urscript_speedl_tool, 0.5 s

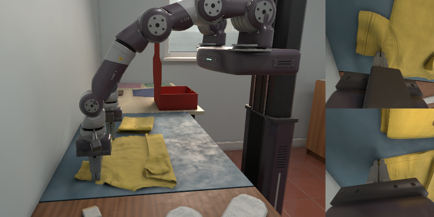R -213 388 1013, 1 100 0, 99 0 14, 6. L -196 389 693, 0 100 0, 99 0 13, 2. Base. Camera 403, 0 25 97, 100 -1 0

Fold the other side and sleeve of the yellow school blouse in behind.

speedl(in_tool([-0.001, -0.003, -0.006, 0.00, 0.00, 0.00]), a=5) # right
rq_move(234) # right
speedl(in_tool([-0.001, -0.003, -0.006, 0.01, 0.00, 0.00]), a=5) # left
rq_move(235) # left
set_base([0.000, 0.000, 0.000])
